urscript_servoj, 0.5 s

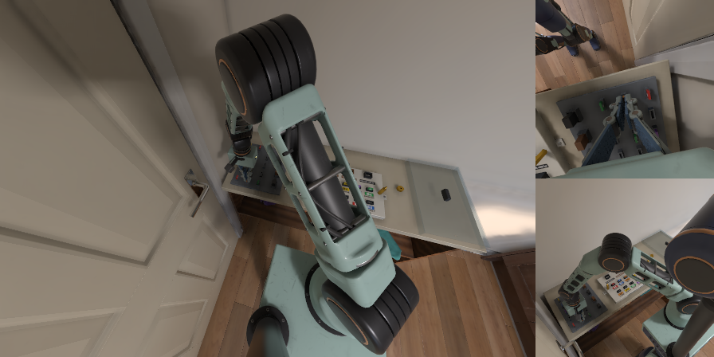R joints -54 44 -10 102 12 35 36, 371 363 42, 0 0 -100, -3 100 0, 3. Torso joints 440. Base. Camera -13 155 702, 52 15 -84, 28 -96 0
servoj([-0.9494, 0.7673, -0.1715, 1.7849, 0.2073, 0.6072, 0.6243])
rq_move(249)
set_torso([0.440])
set_base([0.000, 0.000, 0.0000])

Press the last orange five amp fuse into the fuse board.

servoj([-0.8986, 0.6540, -0.1513, 1.8436, 0.1518, 0.6565, 0.4933])
rq_move(255)
set_base([0.000, 0.000, 0.0001])
